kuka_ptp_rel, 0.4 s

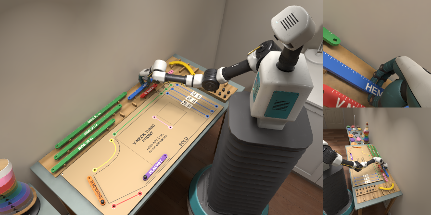R joints 40 8 47 -14 -52 32, 646 -361 28, 3 -2 -100, 86 -50 4, 19, tips 15 28 124, 24 62 125, 7 63 125, -9 40 59, -21 39 54. Torso joints 405. Base. Camera 338 890 1248, 10 -66 -75, -99 -16 0

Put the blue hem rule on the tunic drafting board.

PTP_REL {A1 -7.32, A2 2.13, A3 19.12, A4 8.60, A5 -9.66, A6 -10.56}
GRIP(4.4)
SET_ring({ring_x -0.4, ring_y 1.2, ring_z -2.4})
SET_little({little_x -0.5, little_y 1.5, little_z -1.9})
